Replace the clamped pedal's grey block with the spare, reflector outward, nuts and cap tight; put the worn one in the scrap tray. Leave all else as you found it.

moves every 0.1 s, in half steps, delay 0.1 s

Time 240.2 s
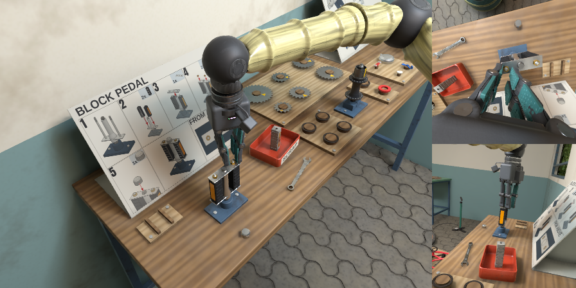C542 R503625385500600500407500464017e610578439

R491506492500434500500
R497504494500462500500
hold
hold
hold
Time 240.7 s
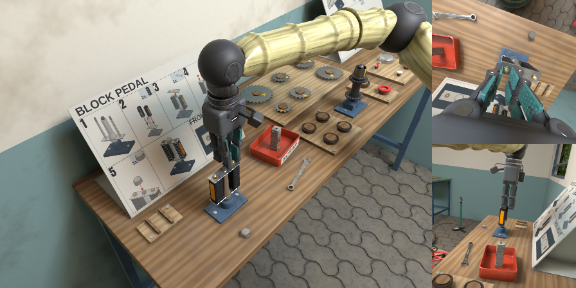C542 R501625384500600500428500430016e608581439

R503502502500526500491
R506502506500554500500
R510502506502578501500
R513502505502596501500e517488503
R515502502500604500500e517490503
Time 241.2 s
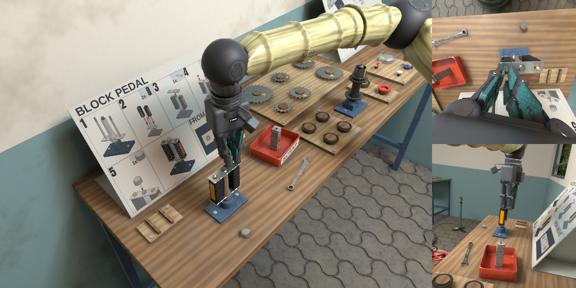C542 R503626385500600500406500467010e610579439

R515502497500606500496
R515502494500606500500
R514502492500604500500
R513504489500602500500
R510504487500600500500
